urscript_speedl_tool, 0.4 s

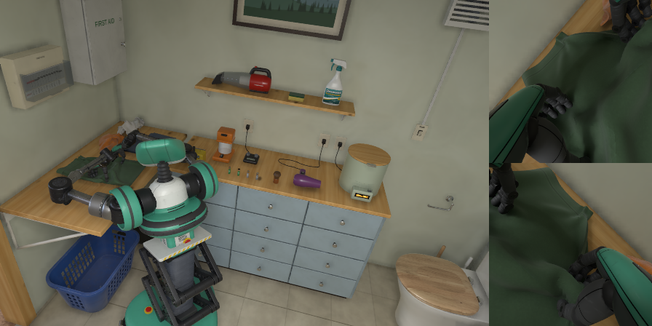R -674 1133 1740, -1 100 0, -99 -1 12, 32, tips 16 26 124, 21 72 125, 4 74 125, -13 69 122, -28 71 110. L -717 1133 1563, -1 100 0, 86 1 -51, 77, tips 15 1 123, 21 -91 125, 4 -90 125, -13 -89 122, -28 -91 109. Base. Camera 2011, 5 52 85, 99 -10 0

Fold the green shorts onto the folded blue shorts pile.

speedl(in_tool([0.000, 0.000, 0.000, 0.00, 0.00, 0.00]), a=5) # right
rq_move(109) # right
set_thumb([-0.001, -0.035, 0.002]) # right
set_index([0.000, 0.032, 0.002]) # right
set_middle([0.000, 0.028, 0.002]) # right
set_ring([0.001, 0.032, 0.000]) # right
set_little([0.001, 0.036, 0.002]) # right
speedl(in_tool([0.000, 0.000, 0.000, 0.00, 0.00, 0.00]), a=5) # left
rq_move(79) # left
set_thumb([0.000, -0.023, 0.003]) # left
set_index([0.000, 0.012, 0.001]) # left
set_middle([0.000, 0.011, -0.001]) # left
set_ring([0.000, 0.008, 0.000]) # left
set_little([0.000, 0.005, -0.001]) # left
set_base([0.000, 0.000, 0.000])
